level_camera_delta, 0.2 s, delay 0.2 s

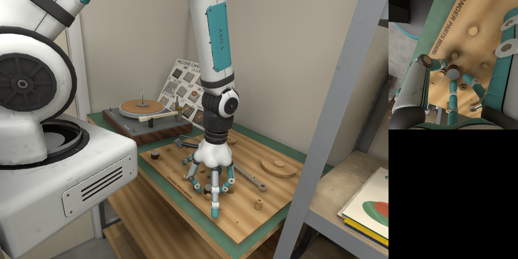R 75 405 517, 0 100 0, 94 0 35, 43, tips 0 -30 146, 112 -36 129, 17 24 146, -17 24 146, -113 -36 129. Base. Camera 436, 3 41 91, 100 -8 0

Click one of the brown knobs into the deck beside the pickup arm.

R500501500500500500487t500508500i500500500m495493500r505493500l500500501
